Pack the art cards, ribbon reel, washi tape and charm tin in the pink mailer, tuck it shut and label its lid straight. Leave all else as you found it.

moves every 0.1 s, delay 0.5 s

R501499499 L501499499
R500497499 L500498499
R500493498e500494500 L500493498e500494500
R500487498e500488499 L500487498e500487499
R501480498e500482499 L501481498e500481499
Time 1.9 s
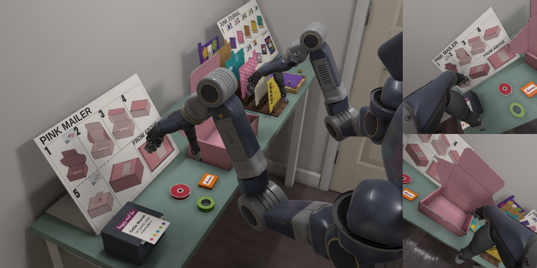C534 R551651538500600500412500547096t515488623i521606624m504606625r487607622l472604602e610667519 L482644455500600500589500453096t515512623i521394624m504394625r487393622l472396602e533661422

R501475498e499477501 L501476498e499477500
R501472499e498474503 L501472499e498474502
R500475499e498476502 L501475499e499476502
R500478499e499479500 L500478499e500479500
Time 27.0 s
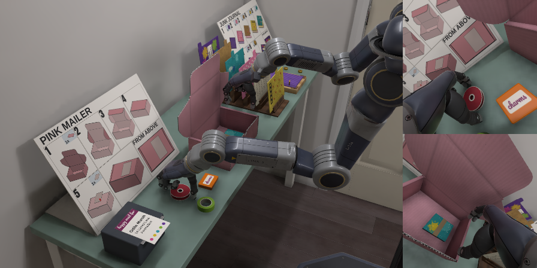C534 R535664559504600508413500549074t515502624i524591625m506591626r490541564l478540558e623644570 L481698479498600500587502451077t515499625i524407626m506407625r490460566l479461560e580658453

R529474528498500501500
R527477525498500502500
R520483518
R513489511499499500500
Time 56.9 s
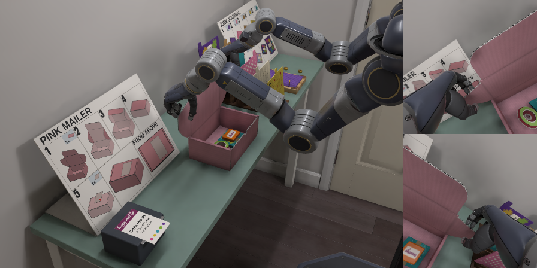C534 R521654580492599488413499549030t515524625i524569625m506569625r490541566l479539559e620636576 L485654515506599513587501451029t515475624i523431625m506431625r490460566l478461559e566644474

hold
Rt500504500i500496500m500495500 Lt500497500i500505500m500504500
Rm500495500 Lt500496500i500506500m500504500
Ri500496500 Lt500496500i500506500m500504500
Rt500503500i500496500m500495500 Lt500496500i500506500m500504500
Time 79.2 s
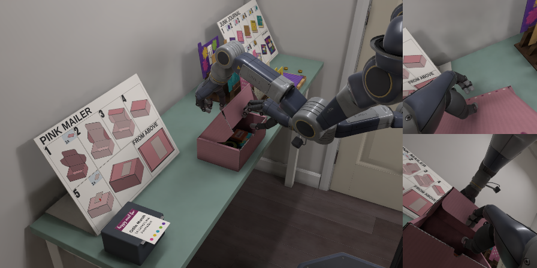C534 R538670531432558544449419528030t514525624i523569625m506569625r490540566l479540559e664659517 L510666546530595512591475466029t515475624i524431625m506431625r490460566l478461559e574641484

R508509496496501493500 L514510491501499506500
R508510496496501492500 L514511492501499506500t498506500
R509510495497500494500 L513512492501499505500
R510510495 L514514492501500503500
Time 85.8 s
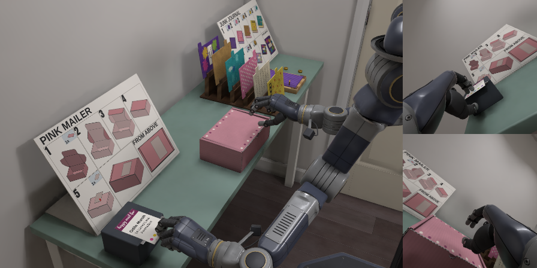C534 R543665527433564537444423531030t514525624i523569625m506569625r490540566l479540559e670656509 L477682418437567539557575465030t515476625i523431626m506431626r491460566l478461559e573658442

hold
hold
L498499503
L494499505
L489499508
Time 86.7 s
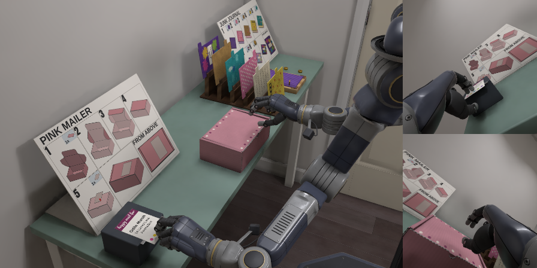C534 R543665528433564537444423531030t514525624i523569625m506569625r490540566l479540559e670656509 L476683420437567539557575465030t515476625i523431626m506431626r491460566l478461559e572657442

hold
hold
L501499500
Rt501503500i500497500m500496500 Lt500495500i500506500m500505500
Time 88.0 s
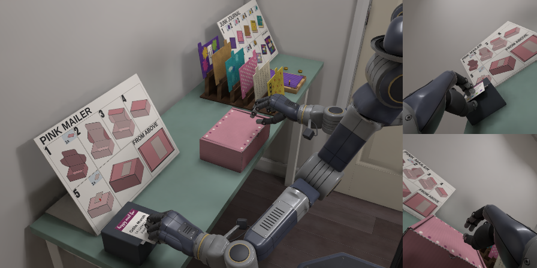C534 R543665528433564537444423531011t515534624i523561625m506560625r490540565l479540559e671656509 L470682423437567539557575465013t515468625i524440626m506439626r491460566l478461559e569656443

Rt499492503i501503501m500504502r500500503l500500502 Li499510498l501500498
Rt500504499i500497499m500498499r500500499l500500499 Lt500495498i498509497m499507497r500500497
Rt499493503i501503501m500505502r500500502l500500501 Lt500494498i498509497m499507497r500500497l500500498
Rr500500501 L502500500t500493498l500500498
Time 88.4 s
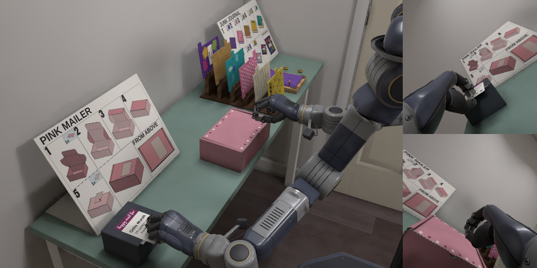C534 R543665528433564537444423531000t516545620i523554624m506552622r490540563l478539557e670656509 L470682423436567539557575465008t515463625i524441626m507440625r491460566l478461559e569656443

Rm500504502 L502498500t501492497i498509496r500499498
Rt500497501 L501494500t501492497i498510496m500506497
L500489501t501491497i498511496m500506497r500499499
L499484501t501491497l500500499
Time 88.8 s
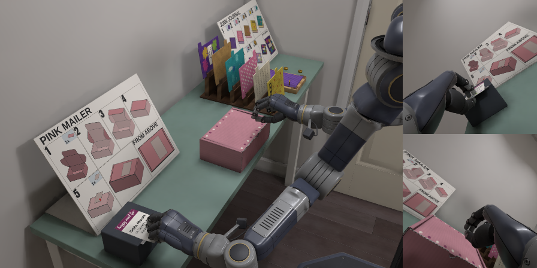C534 R543665528433564537444423531000t516542622i523554624m506553623r490540565l479539558e670656509 L470682424436566539556575465003t515461623i524444626m506443625r490460563l479460557e569656443

L498481502t501490497r500500499
L495478503t501488496i497510496m499504499r500500499l500499499
L492475505t502487495m499505498
L489472506t502486494i497509496m499507497r500499499
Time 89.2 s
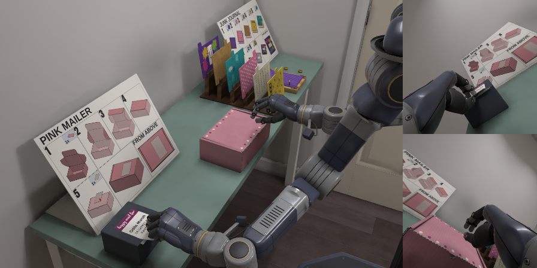C534 R543665528433564537444423531006t515537624i524557625m506558625r490540566l479539559e670656509 L469679424437567539557575465000t515459622i524447625m506447623r490459562l479460556e569656443

L488470507t503485494i497510496m499508496l500500499
L489468507t503484493m499509496r500500499
L492467507e488494505
L502472513500500501500t503481492i498512495m500509496r500500499
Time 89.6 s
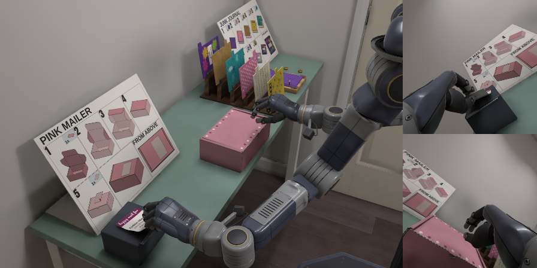C534 R543665527433564537444423531006t515536624i524557625m506558625r490540566l479539559e671656509 L467670425437567539557574465000t515458623i524449625m506446624r490459561l478460555e568656444

R502499500 L511479523
R504494501498500500500 L519488535501501502500t504479490i497513494m500510495r500499499l501499499
R507488503495501499500 L524495545502501503500t503477489i495513494m499511494
R507480509493501499500 L527499548501501503500
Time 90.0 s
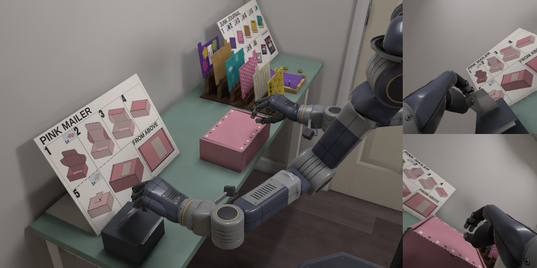C534 R543665528433564537444423531006t515536624i524557625m506558625r490540566l479539559e671656509 L462657428437567539557574465000t514458623i523449625m505447624r490459560l478460554e563654446

R506474516491501498500e499492477 L527499547501501503500t504476489i495514494m499512494r499500499l500500499
R502474525490502497500e489495478 L524498542502501503500t505475488i496515493m500513494
R497475531490503496500e478506499 L521498538502501502500t505474487i497516492m499513493
R494478531490504495500e470518527 L520499537501501502500t504473486i495516492r500499499
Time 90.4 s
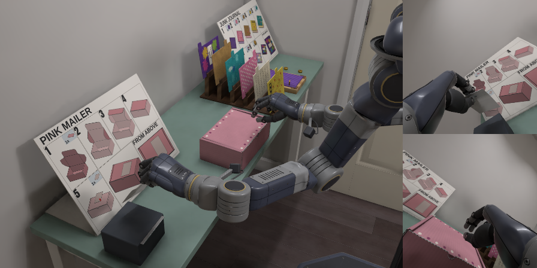C534 R544663528434566535443425534006t515536624i524557625m506558625r490540566l479539559e672655507 L469651442435565540555576466000t515458623i525450625m506447624r490458559l479459553e577658449

R493483528488504493500e463522550 L523498541502501503500t504471485i493514493m497515491
R495491523488504491500 L525498542502501503500i495516492r500499499l500499499
R498498516491503490500 L523498535502501502500t503481491i496513494m504510495r500500498
R499500511494504491500 L519498527502501502500t503483492i497515493m502506497
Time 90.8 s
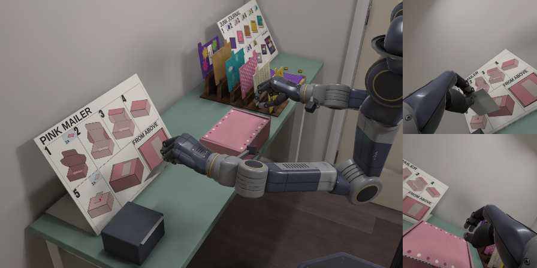C534 R545652538438573528442433547006t515536624i524557625m506558625r490540566l479539559e667654501 L479651461434562542552579466000t516458623i526451625m508447625r490458558l478459552e597661440

R498498510494505493500 L517499525501501503500r500500499
R495497510493506492500 L520500530501501503500t501483492
R492499512491507490500 L526500537502501503500
R488499513490508489500 L530501543503501504500e495496479
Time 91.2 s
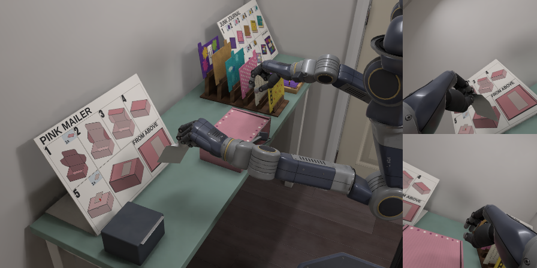C534 R542648548449584518438449560006t515536624i524557625m506557625r490540566l479539559e652661531 L489650478432558545549581468000t515455622i523450625m504450623r490457557l478458552e608660427

R487500512490509489500 L531502545503501504500e487497480
R486501510491509489500 L532501544503501505500e488500491
R485503508491509489500 L533502542503501505500t501480490i497517491m500508495
R485503506490510489500 L534501542504501505500t501483492i498516492m500507496
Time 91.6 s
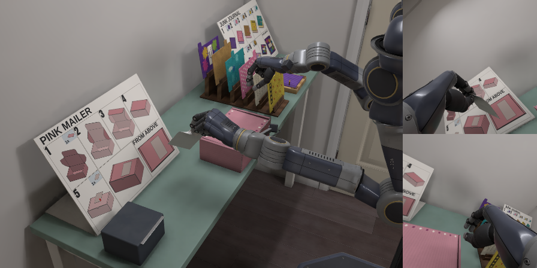C534 R541648552461591512438464570006t515536624i524557625m506557625r490540566l479539559e636656554 L498650492431555547545584469000t515455622i522449625m505450624r490457556l478458551e610658420

R486504505490510489500 L535500542504501504500i497515493
R486505504491509489500 L535501541503501504500t500484492
R486506503491509489500e474480502 L535503541503501505500t500482491i497516492
R488510502492509491500e479482502 L527509532503501504500t500484492i496514493
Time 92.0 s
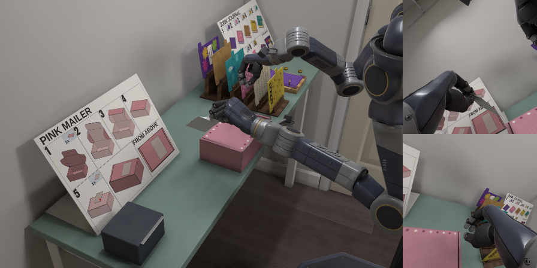C534 R535650557478598502444486582006t515536624i524557625m506557625r490540566l479539559e620648561 L512651511428548550539588472000t515455622i522449625m506450624r490457556l478458551e605658415

R490514501493507493500 L516516518502501502500t500483492
R494514500495504495500 L507516507t500480490i496518492m499509495
R498510499498502498500 L502512501t501479490
R501505500 L501507499i499521490
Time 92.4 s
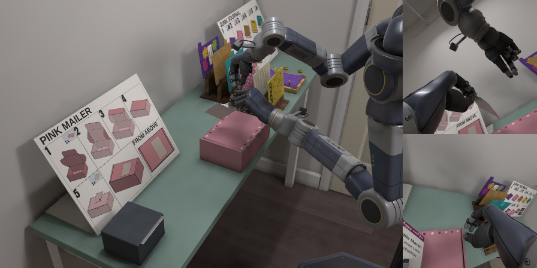C534 R528652558495599489457508590006t515536624i524557625m506557625r490540566l479539559e607639562 L527651529425540553532592477000t516455622i524450625m506450624r490457556l478458551e600660422

Lt500483493i496515493m501506497
R501500500
hold
Lt500482492i493511495m501508496
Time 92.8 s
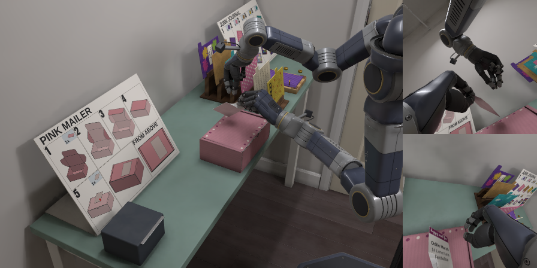C534 R525658558502598481465518592006t515536624i524557625m506557625r490540566l479539559e603637561 L531658535425537555530593478000t515455622i523450625m504451623r490457556l478458551e599661425

hold
Li493513494
R501499498 L500500498
Lt498483492i496519491
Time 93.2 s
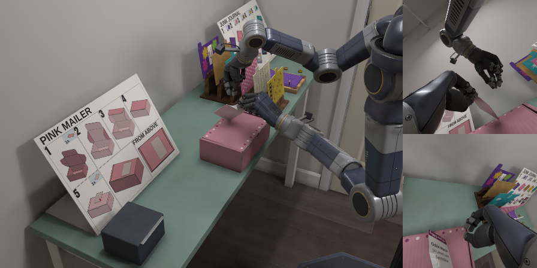C534 R526659559501598482465518592006t515536624i524557625m506557625r490540566l479539559e603637561 L532658535425537555531593478000t515455622i526453624m505450624r490457556l478458551e599661425

Li492514493
L501499500500500501500t497481491i492515493
hold
Lt496484493i493514494m498507497
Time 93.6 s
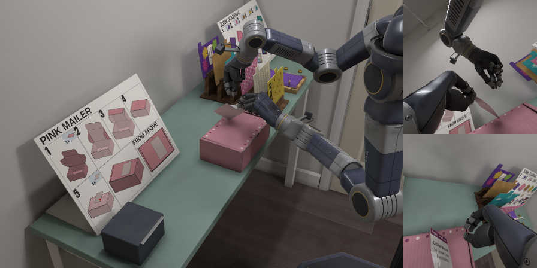C534 R526659558501598482465518592006t515536624i524557625m506557625r490540566l479539559e603637561 L531659534425538555531593478000t517455623i527451625m507450625r490457556l478458551e599661425

Lt496489496i495512495m499504498
Lt495493497i496511495m499502499
Lt497495498i497509496
Lt497496498i497507497m500501499
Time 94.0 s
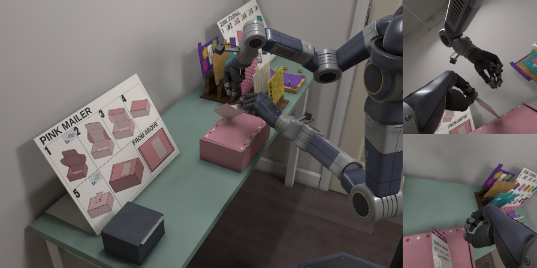C534 R526659558501598482465518592006t515536624i524557625m506557625r490540566l479539559e603637561 L531658534425537555530593478000t517455623i525451625m507450625r490457556l478458551e599661425

Lt498496499i498504498
Lt501496499i499501499m500503498r500500501
R501499499500499500500 L501500499t501497499l501501501
R500499499500497500500 L501500499502498498500t501498499i498501499r500501502l501501502
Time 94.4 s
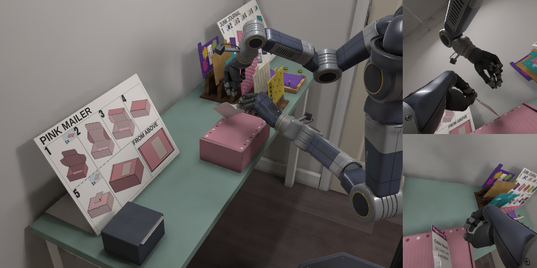C534 R526658558501598482465518592006t515536624i524557625m506557625r490540566l479539559e603637561 L531658534425537555530593478000t515456623i524453625m506450625r490457556l478458551e599661425

R500500499500495499500 L501501499504496497500t500499500i498505499m500503499r500501502
R499501498499490498500 L502502500507494495500m500502499r500501502
R497502497499486498500 L503503500510492493500l500501501
R497502496498484498500 L503503500512491492500r500500501l500501501
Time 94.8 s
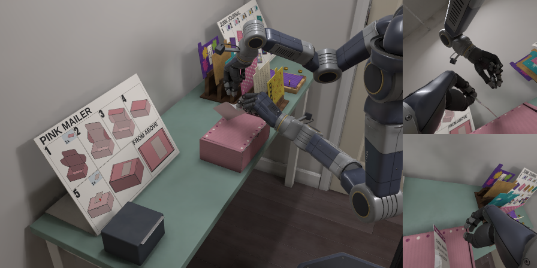C534 R526658558502598482464518592006t515536624i524557625m506557625r490540566l479539559e603637561 L531659534425537555530593478000t515456623i525450625m506449625r490457557l478458551e599661425

R497502496498483498500 L502503499512490492500r500500501
R497502496499482498500 L502504499512490492500
R497502495499482498500 L503504500512490491500
R497502495498483498500 L502504499512490491500
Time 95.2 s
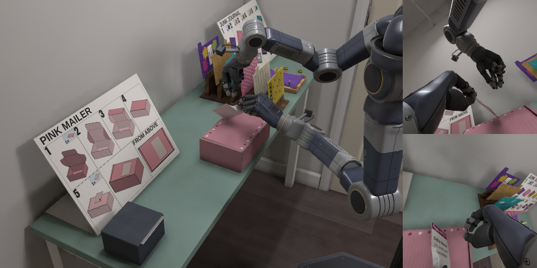C534 R525659557507598481452519585006t515536624i524557625m506557625r490540566l479539559e603637562 L532660534423538552539592491000t515457624i524450626m506449625r490458559l479459553e598661428

R497502496498483497500 L502503499512490492500
R497502496498482497500 L502503499513490492500
R497502495498482498500 L502503499513490491500t500497499
R497502495498483498500e497494505 L502504499512490491500
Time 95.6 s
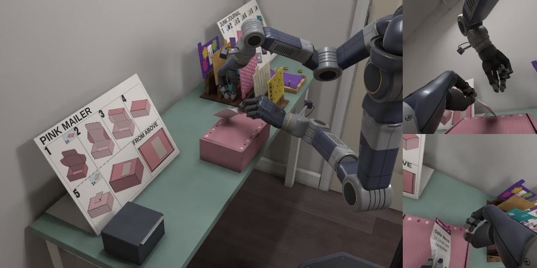C534 R523660556515597482432524569006t515536624i524557625m506557625r490540566l479539559e604636563 L532662534421538547550585514000t515457624i524450626m506449625r490458560l478460554e596661435

R497502495499483498500e496492505 L502503499512490491500
R497502495499483498500 L502503499512490492500r500500499
R497502495498483498500 L502503500510491493500
R497502495498483498500 L501502499507494494500
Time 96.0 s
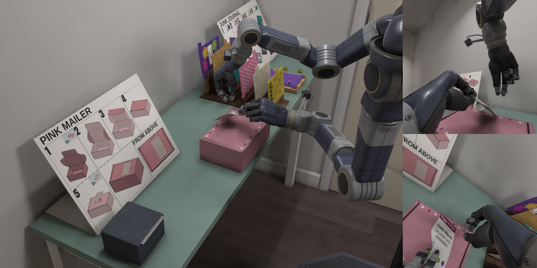C534 R522662554524596484417529547006t515536624i524557625m506557625r490540566l479539559e603634564 L533663533419540543556573538000t515457624i524450626m506449625r490458560l478460554e595661444

R497502495498483497500 L501500499505496496500
R497502494498483497500
R497501495499485498500
R498501496499489499500
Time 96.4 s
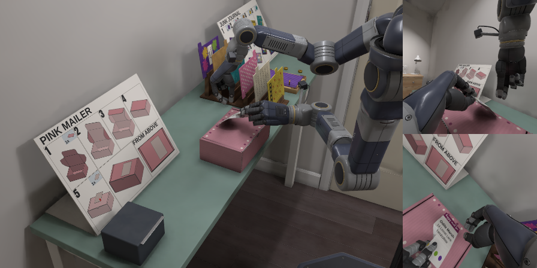C534 R520663553531594490409533524006t515536624i524557625m506557625r490540566l479539559e601631566 L533665533418543538558558558000t515457624i524450626m506449625r490458559l478460554e596660452

R499500498499493500500
hold
hold
Lt499497498m500499500
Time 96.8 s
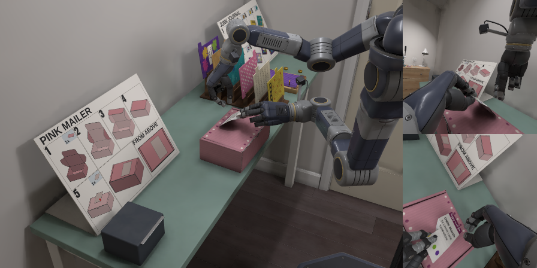C534 R519664551537593496407537499006t515536624i524557625m506557625r490540566l479539559e598628565 L533666533419545537557553562000t515457624i524450626m506449625r490459559l478460554e596659453

Lt499498499i499504499
Lm501498500
hold
Li499502499m501497501
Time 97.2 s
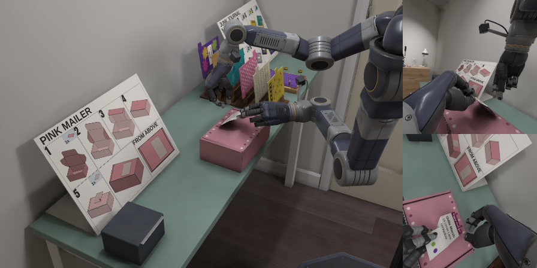C534 R519664551537593497407537493006t515536624i524557625m506557625r490540566l479539559e597628565 L533666533419545537557553562000t515457624i524450626m506449625r490459559l478460554e596659453

Lm501497501
Lt500499500
Li500501500m501497502
Lm501497501
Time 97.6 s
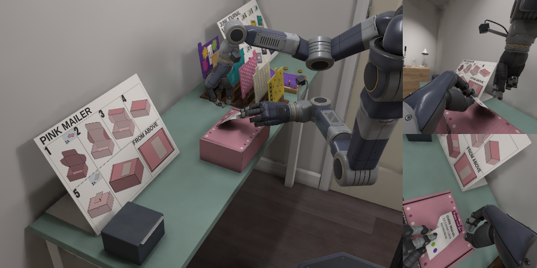C534 R519664551537593497407537493006t515536624i524557625m506557625r490540566l479539559e597628565 L533666533419545537557553562000t515457624i524451625m507447625r490459559l478460554e596659453

Li500499500m501497501
hold
hold
R501502497 L500501499t502497499i499503499m498506497r500501506l501501505
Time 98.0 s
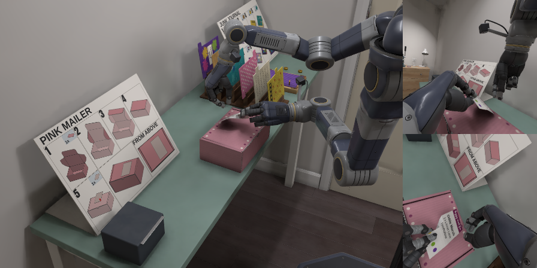C534 R519664551537593497407537493006t515536624i524557625m506557625r490540566l479539559e597628565 L533666533419545537557553562000t514458624i524452625m507445626r490459559l478460554e596659453

R502504494 L501502499t502495499i499504499m498507497r500501504l501500503
R502508490 L501504498r500500501l500500501
R502511487 L501506498t502494498l500499498
R502513485 L501508498t502495499m500503499r500500497l500500498
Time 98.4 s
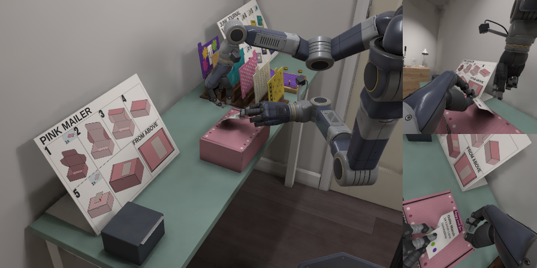C534 R519664551537593497407537493006t515536624i524557625m506557625r490540566l479539559e597628565 L533666533419545537557553562000t513458624i524451625m508442627r490459559l478460554e596659453

R502513485 L502508498t501496499r500500498
R502512489 L502506499
R503511492 L501504499
R504508495 L501502499
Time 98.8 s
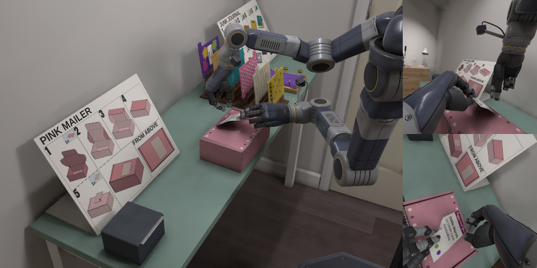C534 R519668547537593497407537493006t515536624i524557625m506557625r490540566l479539559e598630564 L534668533419545537557553562000t514458624i524452625m507445626r490459562l478460556e596659453

R504506496 L501502499
R503504498
R502502499
hold
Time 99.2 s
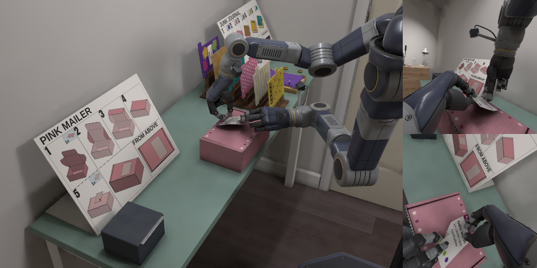C534 R520673542537593497407537493006t515536624i524557625m506557625r490540566l479539559e599633561 L534670533419544537557553562000t514458624i524452625m507445626r490459560l479460555e596659453

R501500499
hold
hold
hold
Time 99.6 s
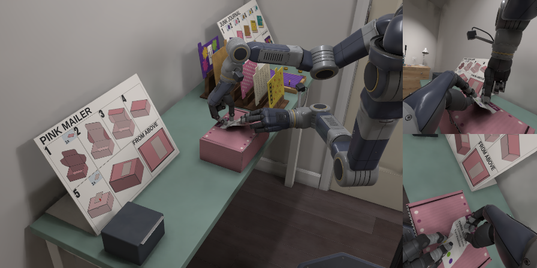C534 R521676541537593497407537493006t515536624i524557625m506557625r490540566l479539559e600634561 L534671532419545537557553562000t514458624i524452625m507445626r490459560l479460555e596659453

R501499499 L502500499500499500500
R502499498 L503500498500497500500
R503500498 L504500499500496500500
R503501498 L504499499500497500500
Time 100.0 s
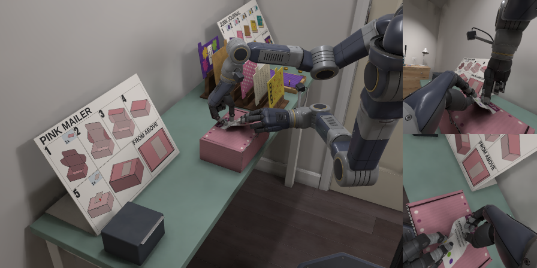C534 R521676541537593497407537493006t515536624i524557625m506557625r490540566l479539559e600634561 L534671532419545537557553562000t514458624i524452625m507445626r490459560l479460555e596659453

R502502499 L503500499500498500500
R501502499
hold
R501501499i500501501
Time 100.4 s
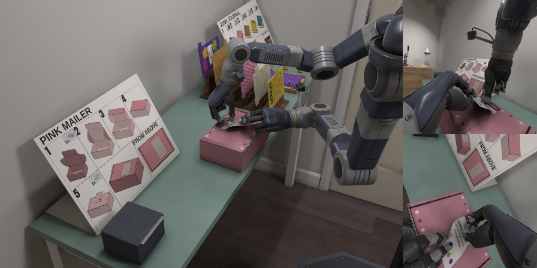C534 R521676541537593497407537493006t515536624i524557625m506557625r490540566l479539559e600635561 L535671532417545534555553564000t514458624i524452625m507445626r490459560l479460555e596659455

hold
hold
Ri500502501
R502504499i500503501
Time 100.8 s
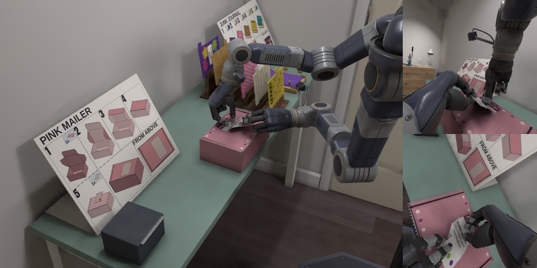C534 R521676541537593497407537493005t515536624i524556625m506557625r490540566l479539559e601635561 L535672532417545532554553565000t514458624i524452625m507445626r490459560l479460555e596659456

R502506499
R503507500i500504501m500502501 Lt500496498i498505498
R503508500i501505502
Ri501506502m500504502
Ri501507502
